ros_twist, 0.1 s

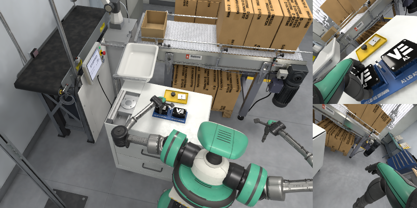R 452 -205 200, 0 0 -100, 100 0 0, 96, tips 15 -12 123, 21 106 124, 4 106 125, -13 107 122, -28 104 102. L 423 470 40, 0 0 -100, -97 -24 0, 55, tips 14 -11 124, 21 -80 125, 5 -81 125, -13 -81 122, -28 -81 109. Base. Camera -559 -17 1433, 56 30 -77, 49 -87 1

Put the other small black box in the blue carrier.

right_twist: {linear: {x: 0.000, y: 0.000, z: 0.000}, angular: {x: 0.00, y: 0.00, z: 0.00}}
right_gripper: {position: 0.096}
right_thumb: {thumb_x: 0.000, thumb_y: 0.000, thumb_z: 0.000}
right_index: {index_x: 0.000, index_y: 0.000, index_z: 0.000}
right_middle: {middle_x: 0.000, middle_y: 0.000, middle_z: 0.000}
right_ring: {ring_x: 0.000, ring_y: 0.000, ring_z: 0.000}
right_little: {little_x: 0.000, little_y: 0.000, little_z: 0.000}
left_twist: {linear: {x: 0.000, y: 0.000, z: 0.000}, angular: {x: 0.00, y: 0.00, z: 0.00}}
left_gripper: {position: 0.041}
left_thumb: {thumb_x: 0.006, thumb_y: 0.130, thumb_z: 0.019}
left_index: {index_x: 0.002, index_y: -0.068, index_z: 0.009}
left_middle: {middle_x: -0.003, middle_y: -0.038, middle_z: 0.008}
left_ring: {ring_x: -0.004, ring_y: -0.012, ring_z: 0.000}
left_little: {little_x: 0.000, little_y: 0.000, little_z: 0.000}
cmd_vel: {linear: {x: 0.000, y: 0.000}, angular: {z: 0.00}}
